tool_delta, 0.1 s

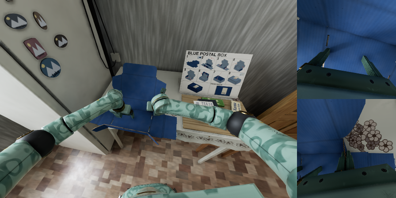R 38 525 381, -9 85 51, 99 11 -3, 2. L -152 568 361, 4 98 20, 98 0 -18, 100. Base. Head -6 49. Camera 1335, 0 75 66, 100 0 0

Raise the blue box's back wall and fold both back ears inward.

R484491502484506508498 L499499505501500500501 B500500500
